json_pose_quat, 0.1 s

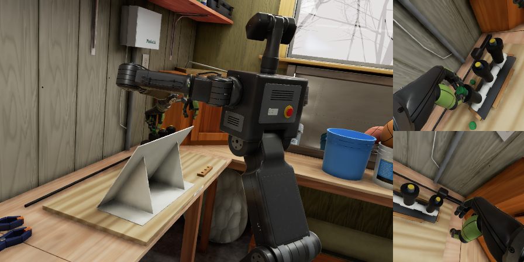R 577 -44 251, 0 0 -100, 93 38 0, 36, tips 15 21 125, 24 72 126, 6 72 125, -10 40 66, -21 39 59. L 499 207 203, 4 1 -100, -99 -10 -4, 15, tips 15 -32 123, 25 -61 125, 5 -63 124, -10 -43 56, -22 -42 51. Base. Camera -830 901 584, 79 -56 -24, -55 -83 12
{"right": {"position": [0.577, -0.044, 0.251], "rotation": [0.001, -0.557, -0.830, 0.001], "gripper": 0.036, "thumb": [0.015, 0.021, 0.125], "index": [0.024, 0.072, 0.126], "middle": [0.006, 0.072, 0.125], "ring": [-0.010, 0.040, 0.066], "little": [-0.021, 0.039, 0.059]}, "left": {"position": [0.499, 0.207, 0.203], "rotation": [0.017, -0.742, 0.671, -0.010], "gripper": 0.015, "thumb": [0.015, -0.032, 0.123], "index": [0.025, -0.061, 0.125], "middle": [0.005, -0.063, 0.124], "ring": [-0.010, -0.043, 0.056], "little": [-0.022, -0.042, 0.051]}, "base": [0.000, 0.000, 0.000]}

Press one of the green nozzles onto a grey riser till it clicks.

{"right": {"position": [0.579, -0.044, 0.250], "rotation": [0.000, -0.557, -0.830, 0.002], "gripper": 0.035}, "left": {"position": [0.496, 0.210, 0.189], "rotation": [0.012, -0.743, 0.670, -0.002], "gripper": 0.000, "thumb": [0.019, -0.063, 0.110], "index": [0.021, -0.045, 0.119], "middle": [0.005, -0.048, 0.118], "ring": [-0.011, -0.043, 0.055], "little": [-0.021, -0.041, 0.052]}}
